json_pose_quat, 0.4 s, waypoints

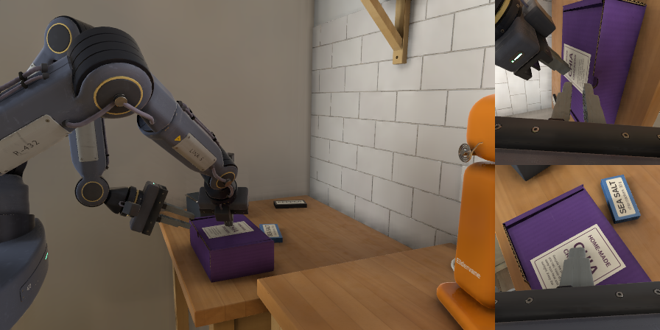R 589 68 97, 26 62 -74, 92 -38 0, 0. L 486 63 112, 91 3 -42, -42 -2 -91, 14. Base. Camera 376 -783 403, 29 94 -19, 95 -30 -1
{"right": {"position": [0.589, 0.068, 0.097], "rotation": [0.200, -0.775, -0.519, -0.301], "gripper": 0.000}, "left": {"position": [0.486, 0.063, 0.112], "rotation": [0.387, -0.608, 0.585, -0.373], "gripper": 0.014}, "base": [0.000, 0.000, 0.000]}

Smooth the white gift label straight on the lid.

{"right": {"position": [0.584, 0.067, 0.089], "rotation": [0.201, -0.775, -0.519, -0.300]}, "left": {"position": [0.487, 0.063, 0.112], "rotation": [0.387, -0.608, 0.585, -0.372]}}
